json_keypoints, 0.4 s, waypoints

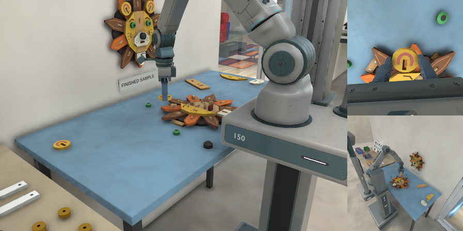R 3 -484 902, 0 0 -100, -74 -68 0, 52. Base. Camera 865 269 1302, -71 -58 -39, -63 78 -1
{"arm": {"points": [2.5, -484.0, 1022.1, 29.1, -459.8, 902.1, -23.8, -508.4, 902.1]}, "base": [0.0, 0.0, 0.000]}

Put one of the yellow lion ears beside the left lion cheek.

{"arm": {"points": [-29.3, -477.5, 1002.1, -8.4, -455.4, 882.0, -51.5, -499.6, 882.2]}}
